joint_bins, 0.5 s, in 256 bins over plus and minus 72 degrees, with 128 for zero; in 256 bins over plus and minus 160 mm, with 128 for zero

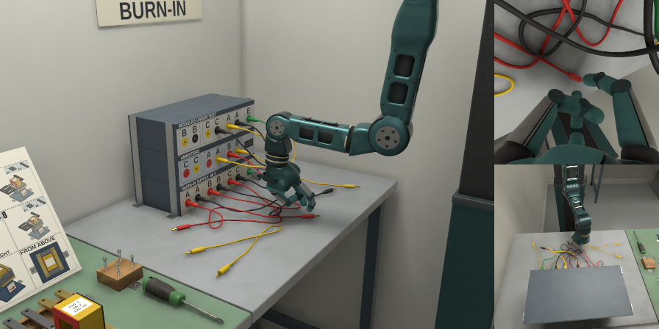R joints -11 -1 97 5 -90 137, 328 3 886, -31 -45 -84, -48 -69 54, 30, tips 0 30 106, 18 10 152, -17 10 152. Torso joints 836. Base. Camera -256 1079 1441, 55 -77 -34, -82 -58 -1

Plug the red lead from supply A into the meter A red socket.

129 128 122 129 134 127 51 128 128 128 128 128 128 128 128 128 128 128 128 128
